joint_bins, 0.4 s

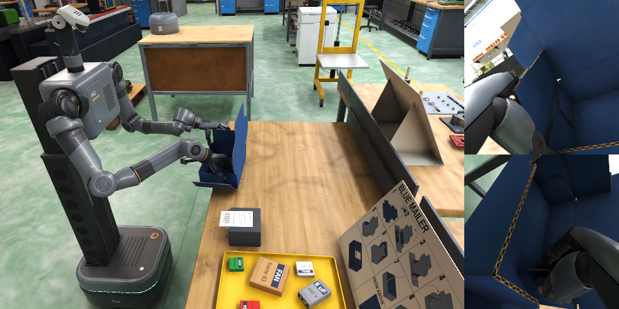R joints 23 24 -39 97 19 -54 -26, 624 -73 43, 46 -23 -85, 44 90 -1, 0, tips 16 40 123, 24 54 124, 6 52 124, -13 51 120. L joints 0 14 -27 110 -28 -59 54, 576 167 86, 39 -1 -92, -89 -25 -37, 94, tips 17 9 123, 29 -101 124, 6 -102 124, -18 -102 121. Torso joints 674. Base. Camera 763 -1159 843, -8 84 -53, 100 8 -4

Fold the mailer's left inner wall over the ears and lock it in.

128 128 128 128 129 128 128 0 128 128 128 128 128 128 128 128 128 128 128 128 133 136 114 116 109 140 118 240 128 127 128 128 128 128 128 128 128 128 128 128 128 128 128 128
